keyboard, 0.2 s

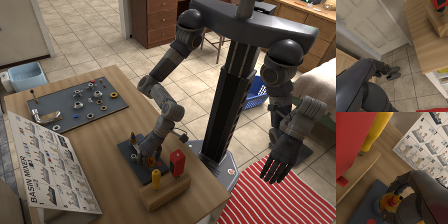R -37 785 518, 0 100 0, -79 0 -62, 32, tips 17 23 124, 24 70 126, 6 70 125, -10 43 56, -22 41 51. L 393 677 441, 0 100 0, 62 0 78, 96, tips 15 12 123, 21 -106 124, 4 -106 125, -13 -107 122, -28 -104 102. Base. Camera 1693, 3 70 72, 100 -4 0

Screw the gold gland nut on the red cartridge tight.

R> f1 q5 thumb -1 -12 3 index 1 9 2 middle 0 7 2
